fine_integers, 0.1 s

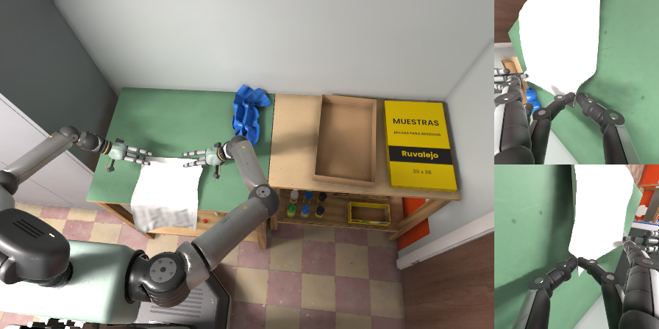R 597 -160 850, 1 71 -71, -18 70 69, 0, tips 0 -7 146, 23 77 145, 0 7 149, -23 88 140. L 595 112 846, 2 -71 -71, 19 70 -69, 0, tips 0 8 146, 23 -89 140, 0 -9 149, -23 -78 145. Base. Camera 2 -504 2150, 42 10 -90, 10 -99 -6
59708,-16044,85041,-2563,28191,11635,0,0,-745,14553,2303,7742,14516,0,677,14853,-2303,8837,14048,59455,11237,84612,2558,28137,-11635,0,0,796,14628,2303,-8862,14028,0,-902,14920,-2303,-7778,14484,0,0,0

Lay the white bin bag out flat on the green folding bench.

62100,-15967,84911,-2714,27733,11365,0,0,546,13944,2303,7797,14534,0,-1467,13773,-2303,8809,13997,61808,11279,84492,2798,27755,-11385,0,0,-707,13890,2303,-8950,13988,0,1469,13678,-2303,-7784,14478,6,4,-2
